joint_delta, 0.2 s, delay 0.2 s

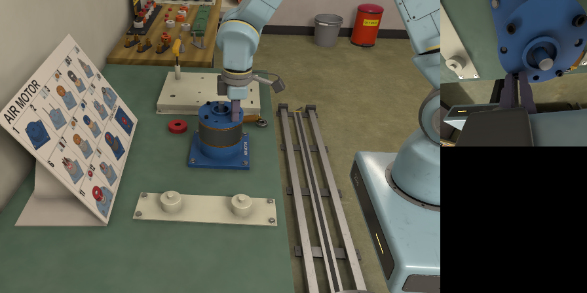R joints 35 31 18 121 -27 35 -20, 459 -154 111, 0 0 -100, 12 -99 0, 9. Torso joints 585. Base. Camera 463 624 574, 3 -81 -58, -100 -5 2

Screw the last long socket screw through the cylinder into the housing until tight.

R389494359491648494886491 B500500500
